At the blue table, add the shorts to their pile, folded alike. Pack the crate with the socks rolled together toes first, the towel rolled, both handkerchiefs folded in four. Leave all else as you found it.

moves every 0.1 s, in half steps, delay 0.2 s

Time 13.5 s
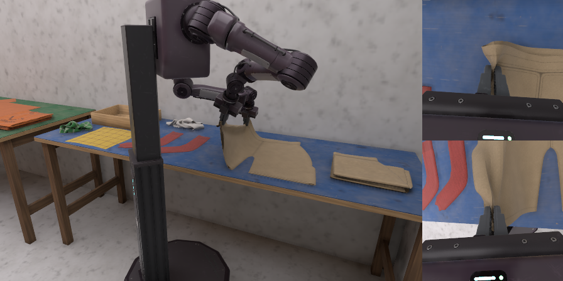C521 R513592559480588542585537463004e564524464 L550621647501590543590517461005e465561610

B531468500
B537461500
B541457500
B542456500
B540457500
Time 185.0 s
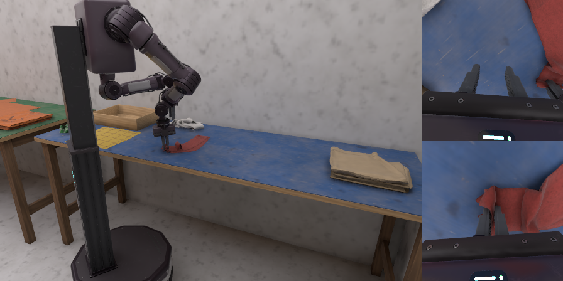C521 R441642602505600502596494529005e478540546 L443614654500600500539500408043e373565607

R507478501 L489500522507480495500
R509468502500502503500 L483500527509472492500
R513462503499502504500 L474500528509470492500
R515456504e522472502 L469500529511470493500
R516452503497502503500e523466506 L463500529512468492500
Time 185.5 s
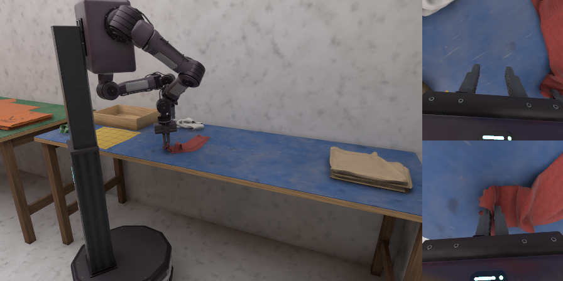C521 R443636602503600501596496527005e482535546 L440614659504600506554503416043e366566610

R516450503499502504500e521470499 L459498528510468490500
R517448504500502503500 L453498526509470492500
R519446502499502502500 L448498522511470493500
R522440505499504502500e523456503 L441498518512468495500
R525432505e528434510 L429496520511468496500
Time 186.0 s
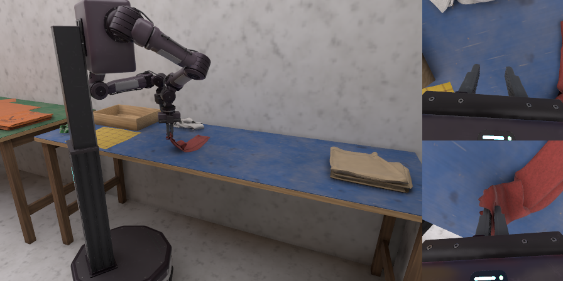C521 R448622603501600501597499526005e487527546 L429613667508598517577505436043e348564615

R528426507500504500500e529416516 L418494518511470496500
R529422506500504500500e527402517 L409492516511468496500
R529418506499504502500e523394513 L403492514511468496500
R529416506499504502500e515396507 L401492509511468496500
R526416506499504502500e509400502 L406492508511468496500
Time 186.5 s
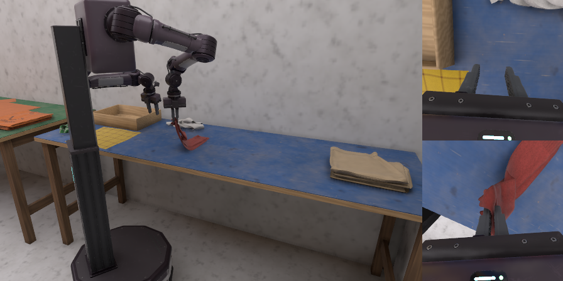C521 R456601605500600501598499522005e495503549 L407611673504595530593507463043e324552618

R522418505500504500500e503408497 L408494505510470498500
R520420504500506500500e497418495 L412494503508472499500
R520422504500506500500e493420489 L414494497507474501500
R516434503500504500500e491434492 L428494493507478501500
R510448500499504502500e492450491 L444498490507482501500e469438513
